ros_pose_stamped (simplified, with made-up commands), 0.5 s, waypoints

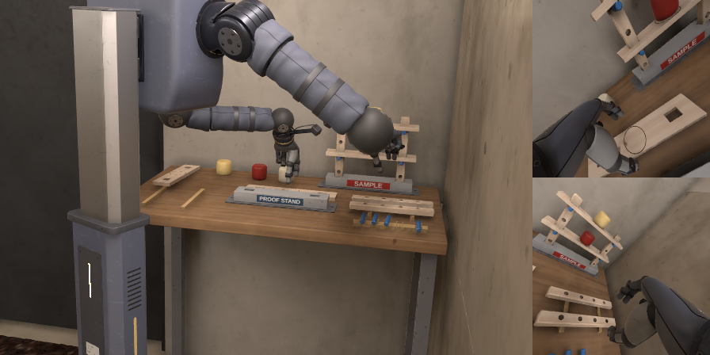R 593 -310 172, 37 -12 -92, 93 0 37, 50, tips 15 14 124, 24 79 126, 6 79 125, -10 40 66, -21 39 60. L 627 29 59, 0 -1 -100, -91 -42 0, 80, tips 15 1 124, 24 -94 126, 7 -94 125, -10 -40 66, -22 -39 60. Base. Camera -997 -1102 585, 77 58 -26, 61 -79 3
right_pose: {position: {x: 0.5935, y: -0.3096, z: 0.1717}, orientation: {x: 0.700, y: 0.686, z: 0.093, w: 0.175}}
right_gripper: {position: 0.0502}
right_thumb: {thumb_x: 0.0152, thumb_y: 0.0142, thumb_z: 0.1242}
right_index: {index_x: 0.0236, index_y: 0.0794, index_z: 0.1255}
right_middle: {middle_x: 0.0063, middle_y: 0.0793, middle_z: 0.1251}
right_ring: {ring_x: -0.0099, ring_y: 0.0402, ring_z: 0.0659}
right_little: {little_x: -0.0215, little_y: 0.0390, little_z: 0.0596}
left_pose: {position: {x: 0.6268, y: 0.0287, z: 0.0593}, orientation: {x: 0.843, y: -0.538, z: 0.004, w: 0.003}}
left_gripper: {position: 0.0798}
left_thumb: {thumb_x: 0.0150, thumb_y: 0.0007, thumb_z: 0.1243}
left_index: {index_x: 0.0238, index_y: -0.0938, index_z: 0.1256}
left_middle: {middle_x: 0.0068, middle_y: -0.0944, middle_z: 0.1253}
left_ring: {ring_x: -0.0099, ring_y: -0.0402, ring_z: 0.0659}
left_little: {little_x: -0.0216, little_y: -0.0391, little_z: 0.0596}
base: {forward: 0.0000, left: 0.0000, turn_left: 0.000}

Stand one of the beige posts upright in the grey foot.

right_pose: {position: {x: 0.6476, y: -0.3165, z: 0.0921}, orientation: {x: 0.541, y: 0.806, z: -0.106, w: 0.215}}
right_thumb: {thumb_x: 0.0153, thumb_y: 0.0140, thumb_z: 0.1242}
right_index: {index_x: 0.0236, index_y: 0.0796, index_z: 0.1255}
right_middle: {middle_x: 0.0062, middle_y: 0.0787, middle_z: 0.1252}
right_ring: {ring_x: -0.0100, ring_y: 0.0401, ring_z: 0.0666}
right_little: {little_x: -0.0211, little_y: 0.0391, little_z: 0.0604}
left_pose: {position: {x: 0.6277, y: 0.0287, z: 0.0467}, orientation: {x: 0.843, y: -0.538, z: 0.001, w: 0.000}}
left_gripper: {position: 0.0796}
left_thumb: {thumb_x: 0.0152, thumb_y: 0.0005, thumb_z: 0.1240}
left_index: {index_x: 0.0237, index_y: -0.0940, index_z: 0.1256}
left_middle: {middle_x: 0.0068, middle_y: -0.0946, middle_z: 0.1253}
left_ring: {ring_x: -0.0100, ring_y: -0.0401, ring_z: 0.0666}
left_little: {little_x: -0.0214, little_y: -0.0392, little_z: 0.0602}
